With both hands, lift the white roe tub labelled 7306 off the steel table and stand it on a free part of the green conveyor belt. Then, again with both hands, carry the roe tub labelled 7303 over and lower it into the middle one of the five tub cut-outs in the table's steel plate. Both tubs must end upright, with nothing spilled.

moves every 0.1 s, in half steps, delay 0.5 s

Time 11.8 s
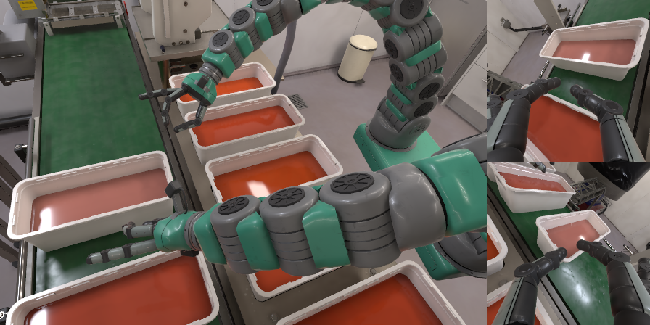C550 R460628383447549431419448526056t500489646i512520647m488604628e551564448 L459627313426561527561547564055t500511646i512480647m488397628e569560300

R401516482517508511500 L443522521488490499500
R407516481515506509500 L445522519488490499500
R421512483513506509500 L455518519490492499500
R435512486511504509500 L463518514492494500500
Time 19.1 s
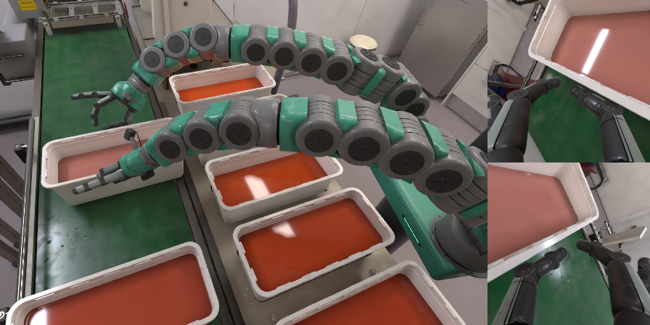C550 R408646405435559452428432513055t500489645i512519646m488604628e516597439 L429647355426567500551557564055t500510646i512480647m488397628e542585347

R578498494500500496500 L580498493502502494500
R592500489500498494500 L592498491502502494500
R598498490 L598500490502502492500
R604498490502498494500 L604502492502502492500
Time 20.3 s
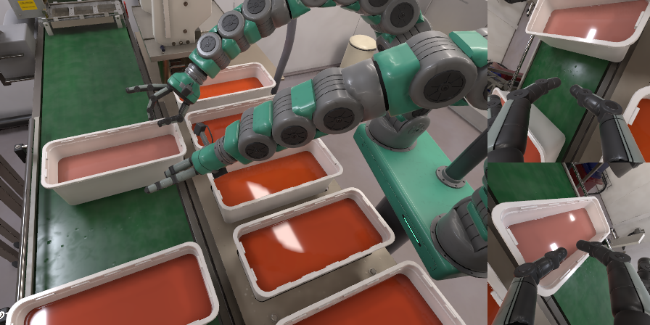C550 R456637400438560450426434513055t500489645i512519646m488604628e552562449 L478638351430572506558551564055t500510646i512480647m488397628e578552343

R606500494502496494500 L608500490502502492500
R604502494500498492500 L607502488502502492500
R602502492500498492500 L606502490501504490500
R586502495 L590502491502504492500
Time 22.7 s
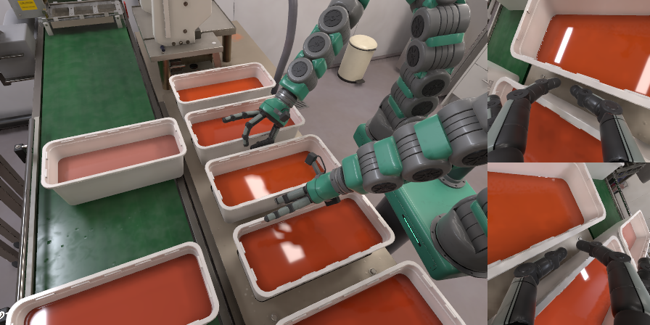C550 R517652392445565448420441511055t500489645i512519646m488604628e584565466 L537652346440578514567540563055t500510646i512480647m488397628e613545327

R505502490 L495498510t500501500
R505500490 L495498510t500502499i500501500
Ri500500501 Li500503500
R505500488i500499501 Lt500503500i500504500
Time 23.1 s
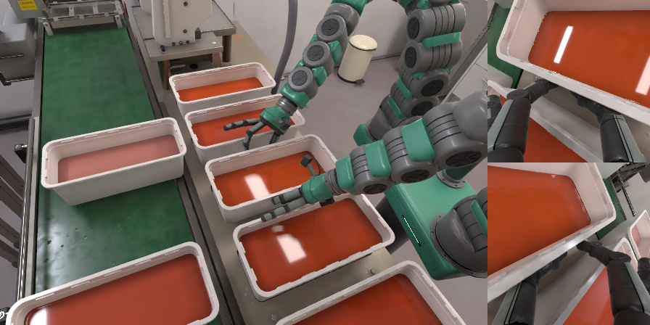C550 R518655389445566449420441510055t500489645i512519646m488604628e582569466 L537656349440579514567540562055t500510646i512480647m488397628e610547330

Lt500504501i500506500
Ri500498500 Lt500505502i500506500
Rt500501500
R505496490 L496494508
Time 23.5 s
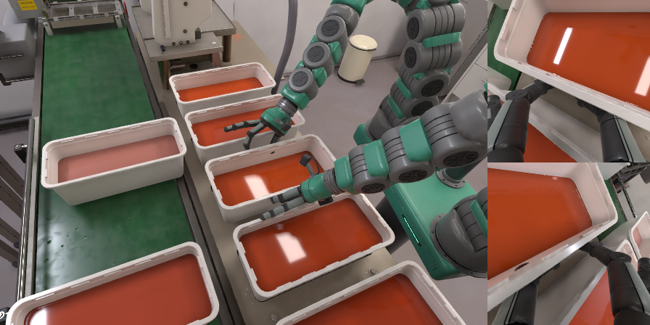C550 R518655389445565448420441510055t500490645i512520647m488604628e582569467 L536656350440579515567540562055t500510645i512479647m488397628e609548329

R505488490 L496486508
R505476488 L496472508
R507464488 L494458508
R505452488 L492446508
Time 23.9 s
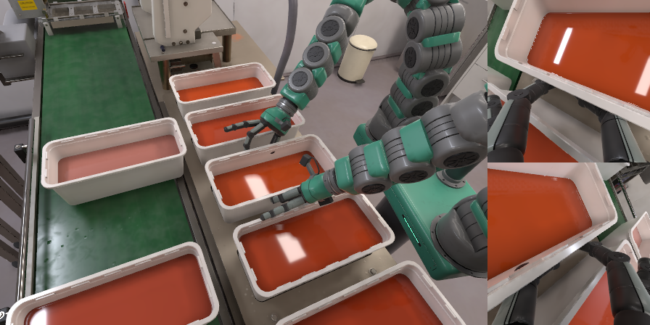C550 R518655389445565448420441510055t500490645i512520647m488604628e582570467 L536656349440578515567540563056t500512646i512480647m488397628e609548329

R501446486 L490440507
R491450480 L480444503
R481460477t500498500i500500499 L470454498
R468474472t500497500i500501498 L457468492
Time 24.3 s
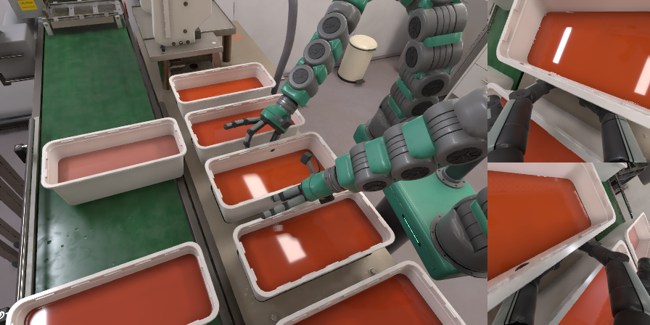C550 R518651389445565448420441510054t500490645i512519647m488604628e584565465 L536653350440578514567540563057t500513646i512481648m488397628e612545330

R458486468t500496500 L447478489
R446490461t500497501 L433484484
R435492458t500499501 L423488480
R425494452t500501501i500501502 L414490475t500496499i500499499
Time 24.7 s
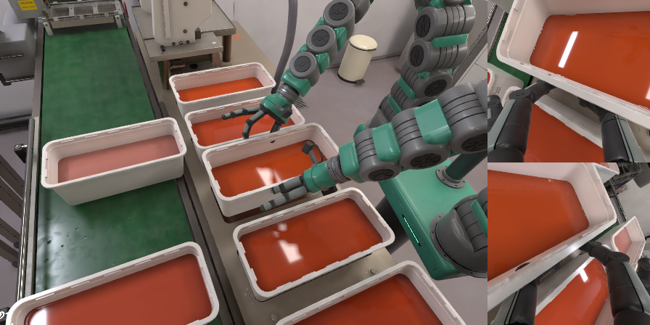C550 R515642388445565447420441510054t500490645i512519647m488604628e586555459 L533643348440578514567540563058t500514646i512481648m488397628e615541329

R417496449 L404488471t500494499i500498498
R411494449 L402488472t500492498i500497498
R413494449e445502411 L400488472i500500497
R413492449 L400490470t500499499i500503498
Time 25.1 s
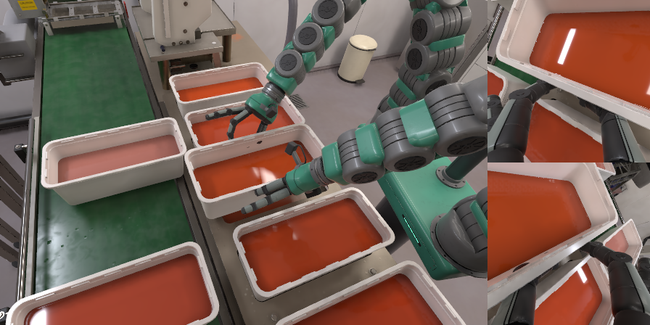C550 R502641383446565447420441510057t500488646i512520645m488604628e577554450 L521642343440578515567540562058t500514646i512481648m488397628e606542325

R411492447 L402488470t500504500i500506499
R411490447 L400488470
R413492449 L400488472
R413490447 L400488474
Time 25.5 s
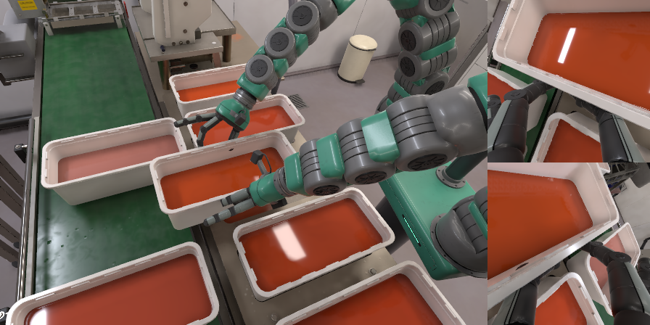C550 R482641375446566447419442510056t500489646i512521647m488604628e563556437 L500642336440579515568539562052t500506644i512478646m488397628e591547318

R411490445 L402488474
R413492445 L400488474
R413494443 L400492476t500502502i500501501
R419504445 L407498479
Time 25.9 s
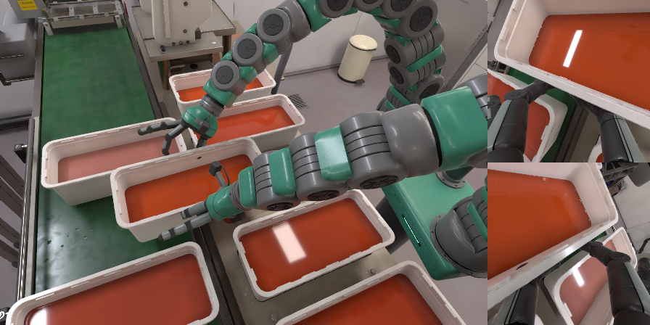C550 R462641367446566447419442509056t500489646i512521647m488604628e549561422 L480642327440579516568539562054t500509644i512480646m488397628e575554313

R427512446 L413510483t500502502i500502502
R435520450 L423522486
R443526453 L429526492t500501500i500504501
R455526456t500499499i500497498 L442524495t500500498i500505499e451568525
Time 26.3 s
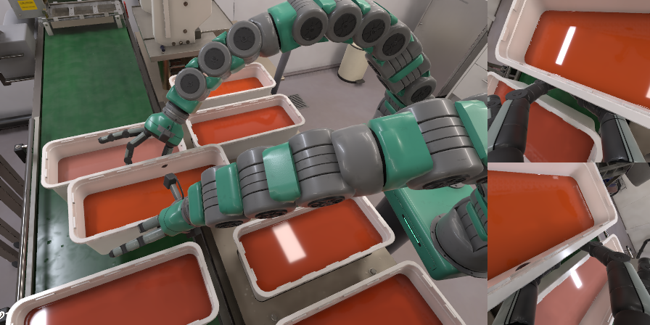C550 R441642358446566448419442509056t500489646i512521647m488604628e535573412 L459642319441579516568539562055t500510645i512480646m488397628e560565312

R468518460i500496497 L452518501
R480508465t500499498 L466508506
R490500471i500496498 L477500511
R501494476 L487492517t500500502i500499498
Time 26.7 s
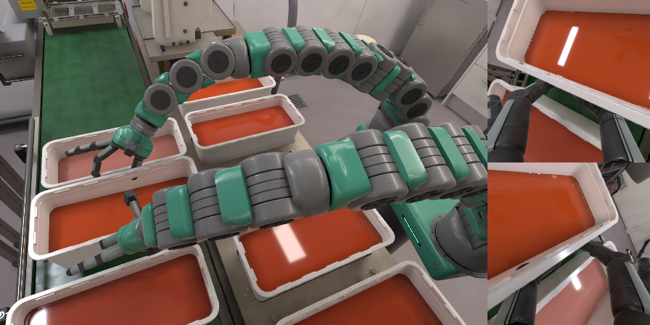C550 R425648352446567448419442510056t500489646i512521648m488604628e522591407 L443649312440579515568539562056t500511647i512480648m488397628e546580313

R505488478t500499501 Li500496498
Lt500499502i500494498
Li500496498
Li500498499
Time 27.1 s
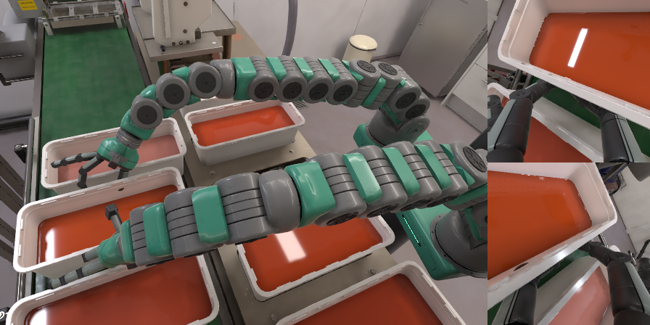C550 R418653349446566448419442510055t500489644i512519646m488604628e516605405 L436653309439578515567540562055t500511645i512481648m488397628e540591313

R511488479 L493490518t500503500i500501500
R511492481 L493494518
R511496481 L495500518
R511502479 L495504518
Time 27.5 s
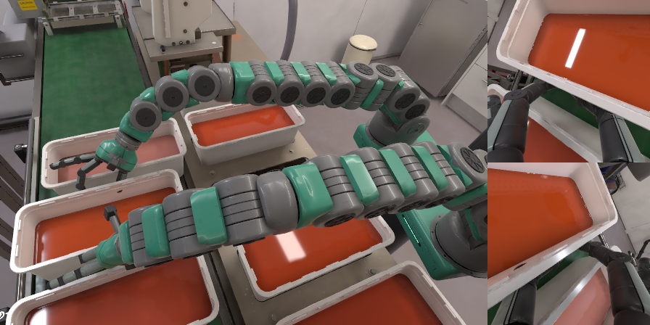C550 R418654349445566448420441510056t500489645i512519646m488604628e516606405 L436654309439578515567540562054t500509646i512478645m488397628e540591313

R509502479 L495502518t500501500i500502502
R509502481 L493500518t500501499i500504502
Rt500500501i500500501 L493500518i500507502
R507500482t500501501i500499502 Lt500502499i500507501
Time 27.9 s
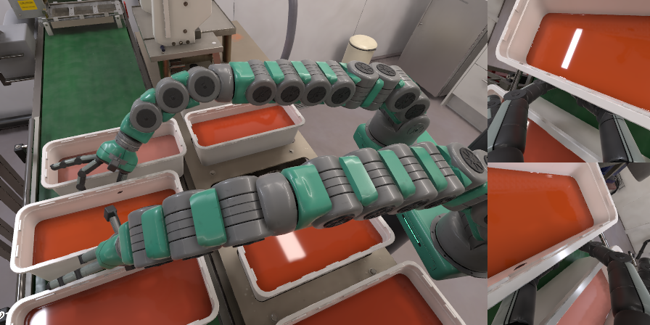C550 R418655349445565448420441510056t500489645i512519646m488604628e516606405 L436655309439578515567540562055t500510646i512479645m488397628e540592313

Ri500497502 Li500508500
Ri500495501 L495502518498498498500i500508497
Ri500493500
R503500490t500499499i500491497 L497500512
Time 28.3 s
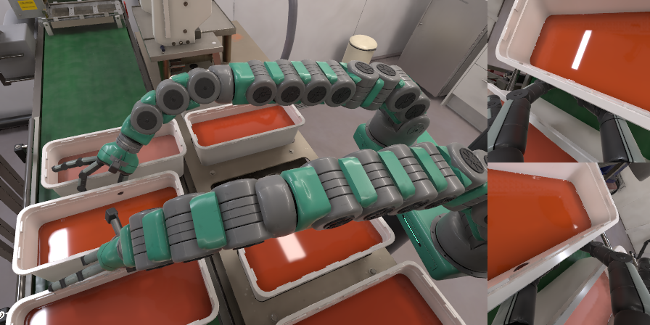C550 R418656349446565448420441510056t500490645i512521646m488604628e516606405 L436656309439578515567540562055t500510645i512480648m488397628e540593313

R500500496 L502500504
R498500502t500499500i500500498 L504500498t500500502i500499499
R496498508t500498500i500504498 L504500492i500495499
R496496508t500498501i500507499 L504498492t500498503i500492500
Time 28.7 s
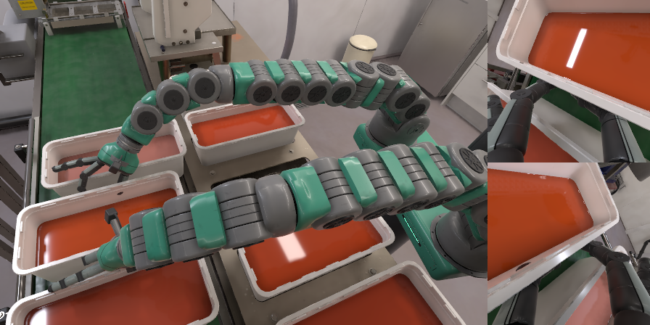C550 R418656349445565448420441510055t500490646i512521649m488604628e516606405 L436656309439578515567540563055t500510644i512481648m488397628e539593313

Rt500500501i500503500 Lt500499501i500497500
Rt500501500i500500501 Lt500500499i500500501
hold
Li500502500
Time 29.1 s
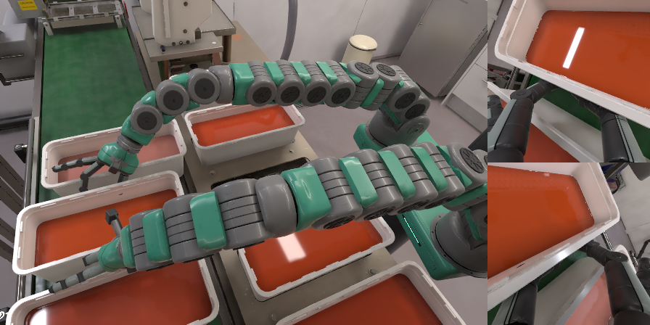C550 R418656349445566448420441510054t500489645i512518646m488604628e516607406 L437656308440578515567540563055t500511646i512482646m488397628e540592313

R500496504 L502496498
R501488512 L510488493
R505474518 L516474491
R513458519 L522456493
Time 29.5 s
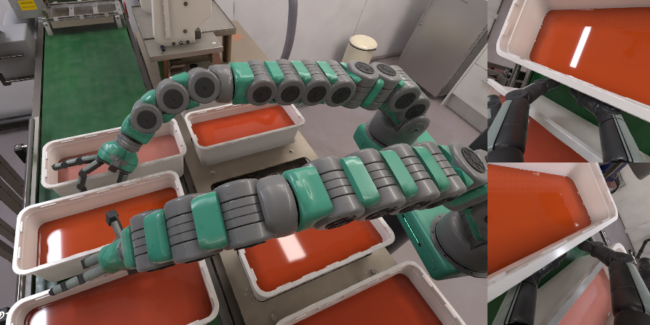C550 R418656350445566448420441510056t500489646i512521646m488604628e516606406 L437656308440579514567540563055t500510646i512479647m488397628e540592313

R519446519 L526444499
R521436517 L527438508
R517448521 L521448517
R510464531 L510462529
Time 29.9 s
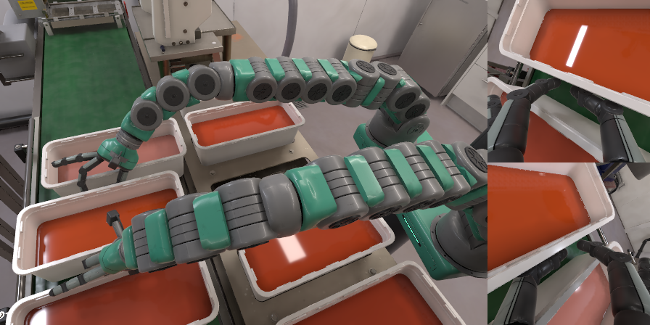C550 R418653352445565448420441511055t500490645i512520646m488604628e517603407 L439653306440578514567540563055t500511646i512480647m488397628e542589312

R501476546 L501480546
R494492562502500500500 L494496562
R488500579 L488502577500500500500
R485504589502500500500 L485502589
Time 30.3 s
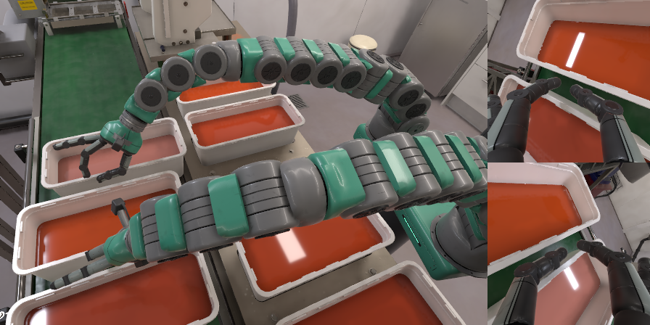C550 R422641356445565448420441511055t500490645i512520646m488604628e521590410 L444641308439578514566541563055t500511646i512480647m488397628e548577311

R483504595 L485500595
R485502595502500502500 L485502593
R485500595 L485502595
R485500593 L485502593498500502500
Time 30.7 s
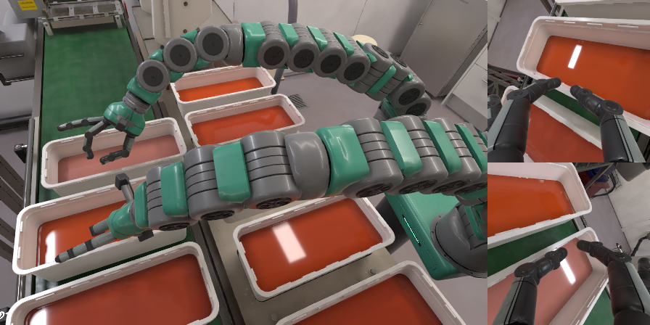C550 R421638369444565449421440510055t500490645i512520646m488604628e522586419 L443639321439578514566540563055t500511646i512480647m488397628e547575319

R485502587502500500500 L487500585
R488500571 L490498573
R491498551 L491498551
R494498534500502502500 L494498534
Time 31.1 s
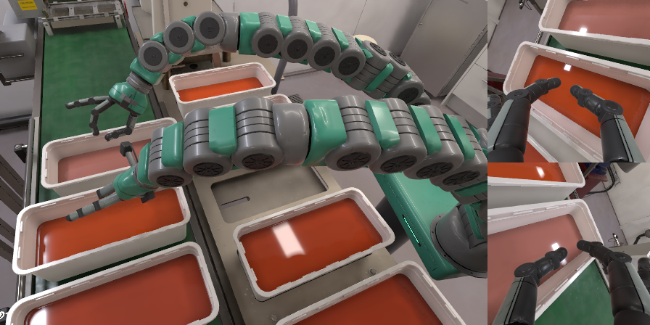C550 R418638390443565450421439510055t500490645i512520646m488604628e520587432 L440639341440579514567540563055t500511646i512480647m488397628e545576333

R497500520 L497500518
hold
hold
R500498500 L500500500
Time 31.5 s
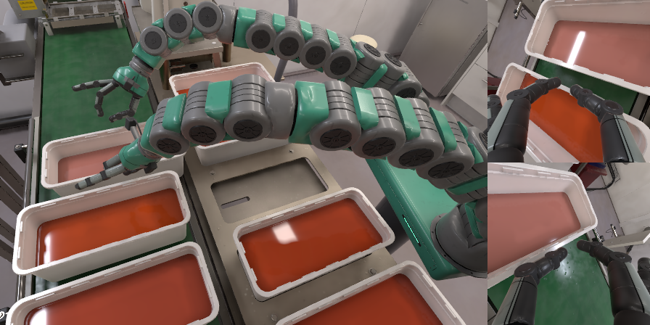C550 R415639406443566450421439509055t500490645i512520646m488604628e518591442 L437639357439578513566541563055t500511646i512480647m488397628e543578344

hold
hold
R498510496 L498510494
R493522490 L493522490
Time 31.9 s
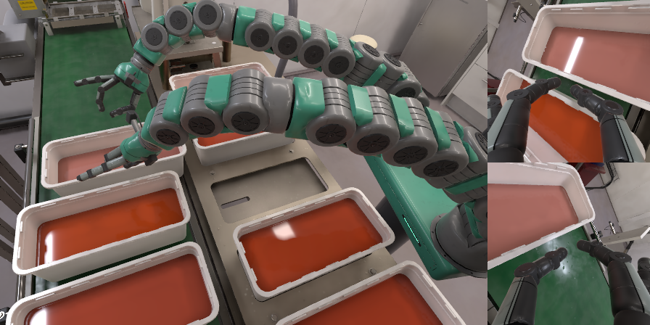C550 R415639408443566451422439510055t500490645i512520646m488604628e518590443 L437639359439578513566542563055t500511646i512480647m488397628e543578346

R487536489 L487536489
R483546491 L481546491
R481550489 L480550497
R483546485 L480544501
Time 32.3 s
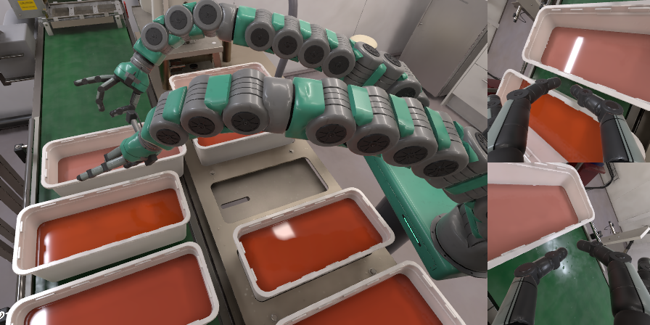C550 R415639408443566451422439510055t500490645i512520646m488604628e518591443 L437640359439578513566542562055t500511646i512480647m488397628e542579345

R489538483 L480536505
R493532482 L482532507
R497522484 L487522511
R501516484 L489514513
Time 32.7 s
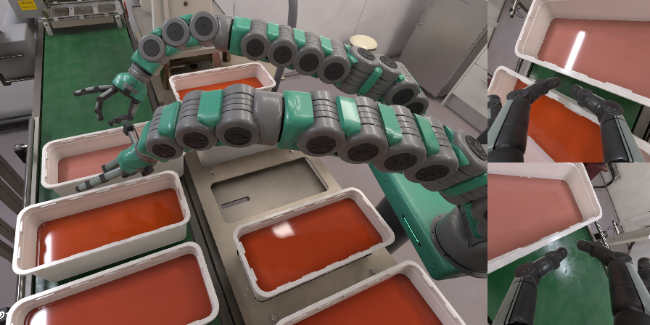C550 R411648406443566451421439509055t500490645i512520646m488604628e515600441 L433649357439578513566541563055t500511646i512480647m488397628e538587345

R503508484 L491508515
R507504484 L493502514
R507500486 L493498514
R505500486 L493498516
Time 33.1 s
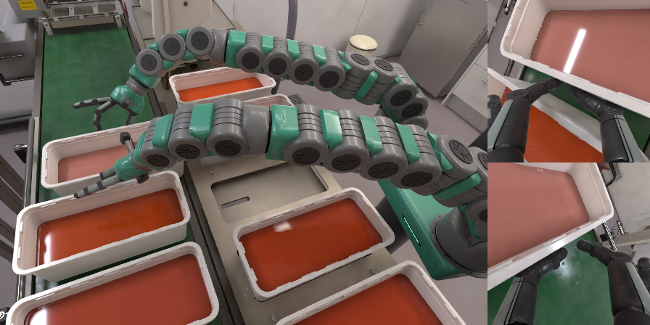C550 R410655402443566451422439510055t500490645i512520646m488604628e513605439 L429656359439578513566541562055t500511646i512480647m488397628e535594346

Rt500498501i500498501
Ri500496501 Lt500499499i500499501
Rt500497500i500495500 Li500499502
Ri500494499
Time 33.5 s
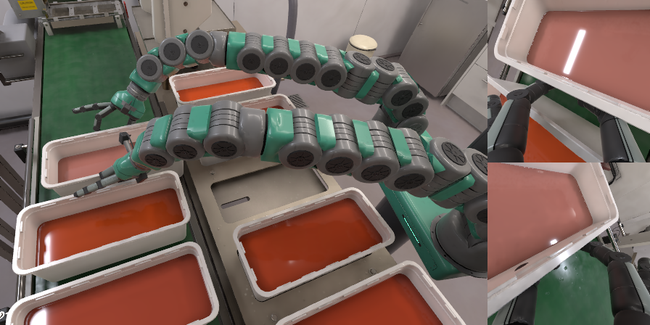C550 R410656400443565451422439509055t500490645i512521646m488604628e513604438 L428657360439578513566541562055t500511646i512481646m488397628e534597347

R505498486i500494498
R505494484 L493492518
R507486484 L493486520
R509472483 L495470520t500502501i500500499
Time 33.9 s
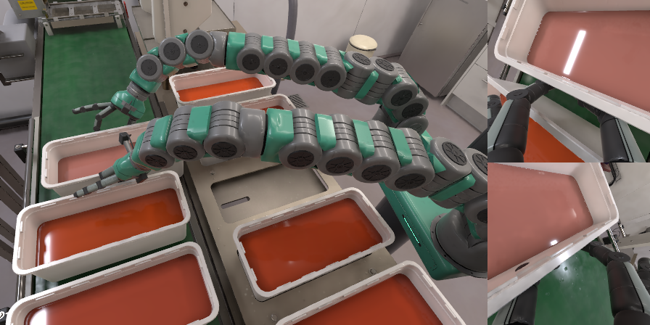C550 R410656400443565450422438509056t500489646i512520648m488604628e513605438 L428657360439578513566541563054t500510645i512481646m488397628e534597347

R511452483t500502500i500502499 L497452522t500502502i500500498
R513434483504500502500t500504500i500504499 L501432522500498502500t500502502
R515424483t500505501i500505499 L503422522502498502500i500499498
R517416485t500504500 L507416522t500499500
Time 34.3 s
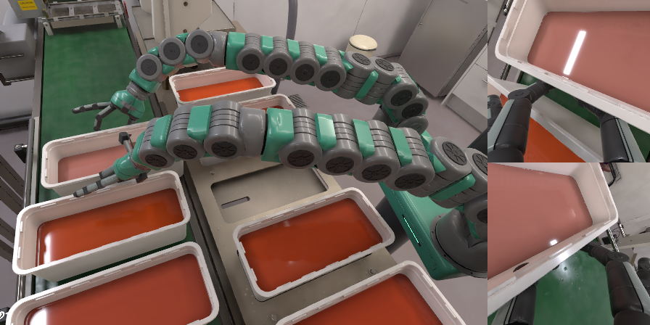C550 R410656400443565450422438510056t500488645i512518647m488604628e513604438 L428656361439578513566541562054t500510645i512481647m488397628e534597347

R519412487502502502500t500502500i500501499 L509412524500498500500i500501499
R521414489t500498500i500498500 L511414523500498500500
R523418489504502502500 L513416523
R525422489 L515422523502498500500
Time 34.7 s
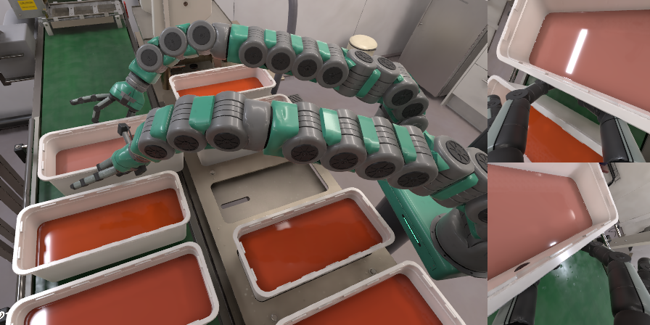C550 R412646401443565451422438509054t500491645i512521646m488604628e515598438 L429647361438577514566542562056t500511646i512480646m488397628e536591347

R527426486 L519428523
R533440484502500502500 L525440521
R541454484 L531448518
R551466481 L541464514t500501499i500502502
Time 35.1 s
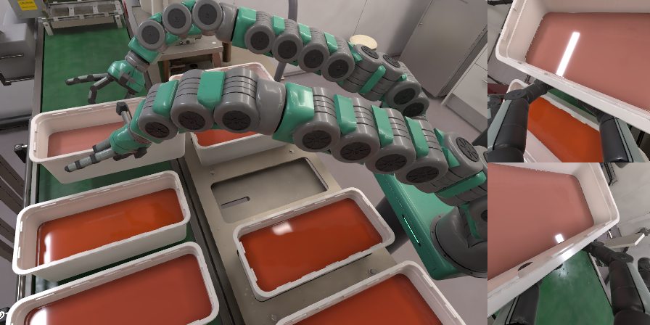C550 R415630402442565451423437508053t500492646i512521646m488604628e519587439 L432631363437576515566542562055t500510646i512480645m488397628e539582347

R561478478 L551474511t500502499i500505502
R569486476t500497500i500498500 L560482507t500502499i500506502
R579490475t500496499 L570482506t500502499
R587490473t500495499i500498500 L578486504498498496500i500503500
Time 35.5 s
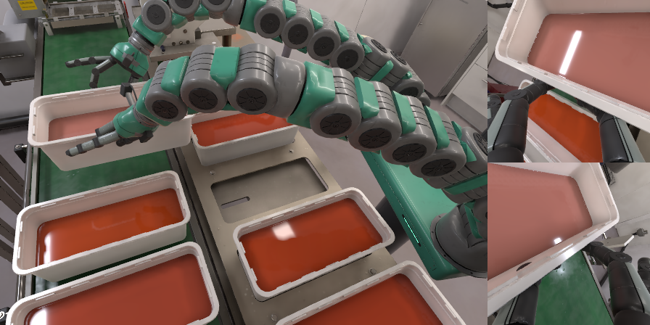C550 R420619403441564451423436508054t500491646i512521646m488604628e525576440 L438622363436576516565542563055t500510646i512479645m488397628e546571347

R592490471 L584486501i500501499
R596490470502500496500t500498500 L588484501
R597490472t500501501i500502501 L588486501
R597492472 L588488499
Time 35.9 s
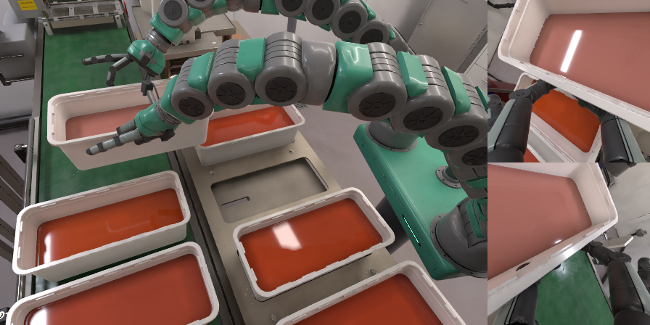C550 R433618402441564451424436509055t500490645i512519647m488604628e537562440 L451620362436575516565543563055t500511645i512482648m488397628e558558343

R595492475 L586484499498498494500e568460492
R595492475 L586488497e568464492
R597494476504502496500 L588488499e570464498
R597492474 L586486497e572466500
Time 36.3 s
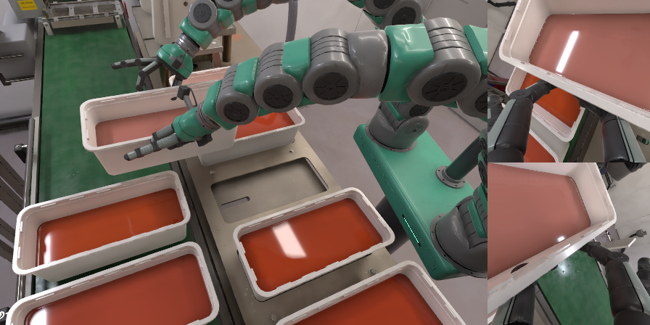C550 R453618399441564450423436509056t500488645i512518647m488604628e553552442 L471621359436575515565543563055t500512644i512482647m488397628e574547339

R595494477502502496500 L586488497
R595494477 L586488499
R595496477 L586488497498500496500
R593496477504502496500 L586488497
